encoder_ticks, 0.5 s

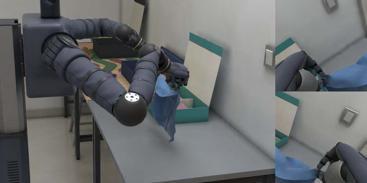R joints 55 58 -51 133 -135 69 -113, 496 -144 1087, 20 32 -93, 96 11 24, 0, tips 16 40 123, 17 55 124, 7 44 65, -10 42 58, -22 41 53. L joints 84 43 -83 132 39 -82 86, 496 75 1087, 23 -16 -96, -97 8 -24, 0, tips 16 -40 123, 16 -55 124, 7 -45 65, -10 -42 58, -21 -41 53. Torso joints 742. Base. Camera -38 -1567 1556, 25 92 -31, 97 -25 2
2676,2712,1466,3567,516,2830,758,0,16,40,123,17,55,124,7,44,65,-10,42,58,-22,41,53,3006,2542,1108,3547,2495,1118,3030,0,16,-40,123,16,-55,124,7,-45,65,-10,-42,58,-21,-41,53,742,0,0,2048

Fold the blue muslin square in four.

2652,2722,1457,3572,490,2819,766,0,16,43,122,17,52,123,7,44,65,-10,42,58,-21,41,52,2996,2547,1085,3553,2475,1125,3040,0,16,-43,122,17,-53,124,7,-45,65,-10,-42,57,-21,-41,53,745,0,0,2048
